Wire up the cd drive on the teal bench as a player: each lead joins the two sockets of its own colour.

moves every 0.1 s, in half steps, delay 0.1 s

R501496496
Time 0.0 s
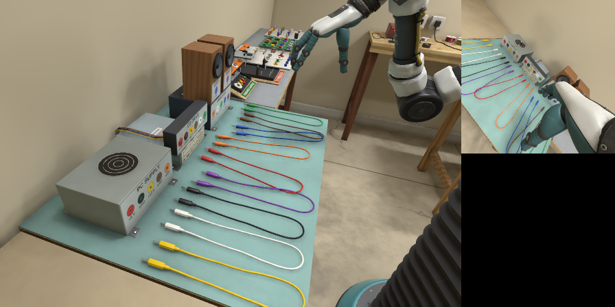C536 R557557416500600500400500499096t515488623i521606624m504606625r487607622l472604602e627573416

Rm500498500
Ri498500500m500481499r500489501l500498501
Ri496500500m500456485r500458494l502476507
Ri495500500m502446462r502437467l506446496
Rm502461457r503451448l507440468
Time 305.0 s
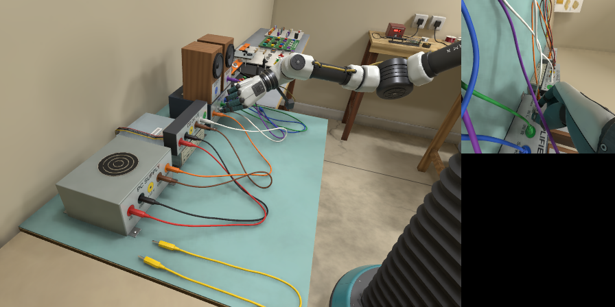C536 R502604447420556522468493405000t514539625i516558626m507545563r490543556l478541551e625572447

R494496500
R492496499
R493494502
R494492504
R494496504
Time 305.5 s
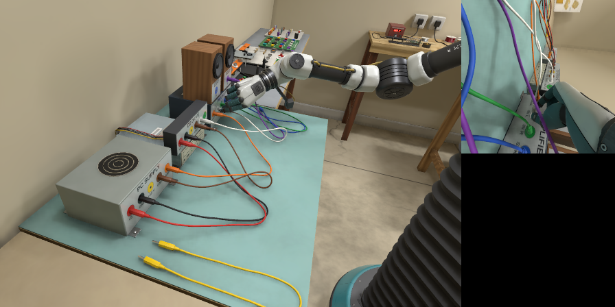C536 R501604447420556522468492405000t514539624i516558626m507545563r490543556l478541551e624572447

R494498506
R494500504
R493500502
R491498501
R491494501
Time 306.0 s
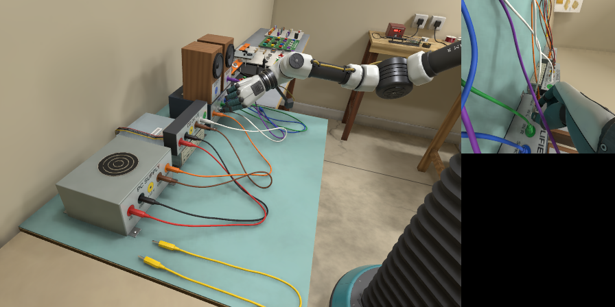C536 R501604447420556522468492405000t515539624i516558626m507545563r490543556l478541551e624572447

hold
hold
hold
R497496501t501513495i502486495
R502496501t499500500i500499500
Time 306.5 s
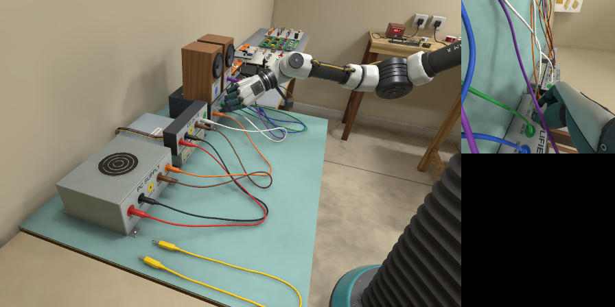C536 R501604447420556522468492405000t515539624i516558626m507545563r490543556l478541551e624572447

Rt500498500i500502500
R503496499t501496500i500504500
R508498494t500492499i499506499m500500502r500499502l500499501
R514500490t500493500m500500504r500499504l501497503
R513500492t500496500i499501500m500499504r500499503l501498505
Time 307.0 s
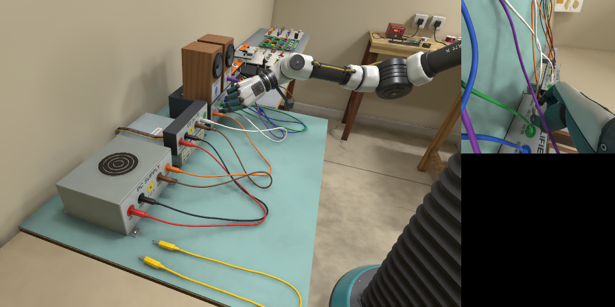C536 R502604447420556523468493406007t515532624i516564626m507545564r490542557l478541552e625572448

Ri500499500m499499507r500499506
Rm499500504
Rm500501504r500499505l500500502
Rm500500502r500500502
Rm500500502r500500502l500500502
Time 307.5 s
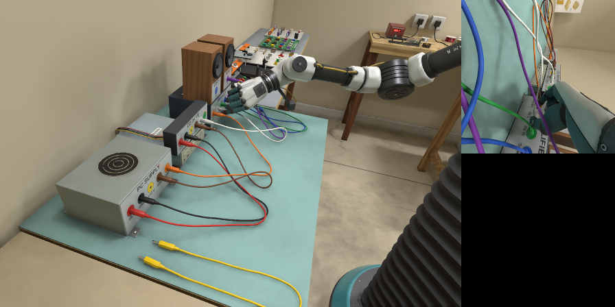C536 R503605447420556523468493406009t515530624i515564626m506544571r490540565l478539557e627573448

Rm500500502
Rm500500502l501500502
Rt500505500i500495500
R503496497
Rt500505500i500494500
Rt500504500i501494500
R503494497t500501500i500497500
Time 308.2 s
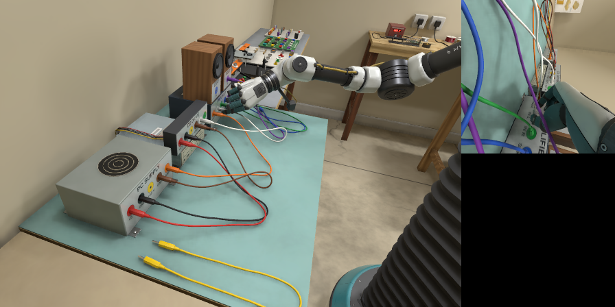C536 R503605446420556523468493406002t515534625i516559626m506544574r490540566l479539559e627573448

Rt501511496i502488495m500500499r500500498l500500499
Rt502523491i504478490m500500497r500500497l500500497
R503496499t504531486i506472485r500500497
Rm500500497r500500497l501501497
Ri505471485m500500497r500500497
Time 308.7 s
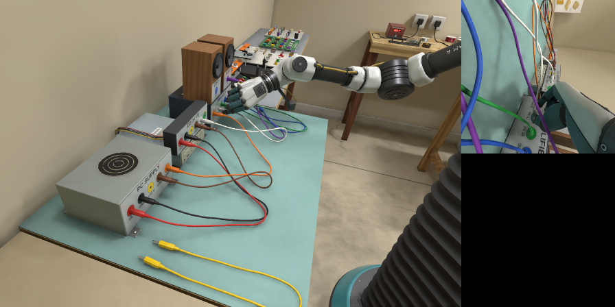C536 R503605446420556523468493406000t515536624i517556625m506544571r490540563l479539557e627573448

Rm500500497r500500497l501501498
Rt505530486m500500497r500500497l500500498
hold
R498494499m500500497r500501497l500500498
R491494501
R489494503m500500497l500501498
